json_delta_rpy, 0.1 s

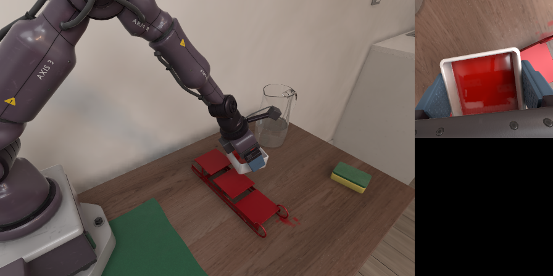R 486 -102 915, 44 -12 -89, -27 -96 0, 86. Camera 122 -410 1320, 47 64 -61, 80 -59 0

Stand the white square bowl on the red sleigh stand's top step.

{"arm": {"position": {"x": -7.1, "y": 18.4, "z": -2.3}, "rotation": {"roll": -0.1, "pitch": -0.1, "yaw": 3.8}, "grip": 0.81}}
